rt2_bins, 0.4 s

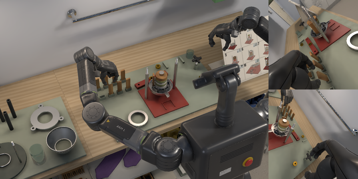R 461 -259 283, 0 0 -100, 87 50 0, 43, tips 15 18 124, 23 76 125, 6 76 125, -9 40 66, -21 39 59. L 613 231 118, 0 0 -100, -1 100 0, 17, tips 15 -25 125, 15 -70 125, 7 -44 74, -10 -41 66, -21 -39 59. Base. Camera -571 635 1434, 61 -28 -74, -42 -91 -1

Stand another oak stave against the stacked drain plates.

0 128 128 128 128 128 128 141 128 128 128 128 128 128 128 128 128 128 128 128 128 128 128 128 127 111 128 128 128 241 128 121 128 128 134 128 128 128 128 128 128 128 128 128 128 128 128 128
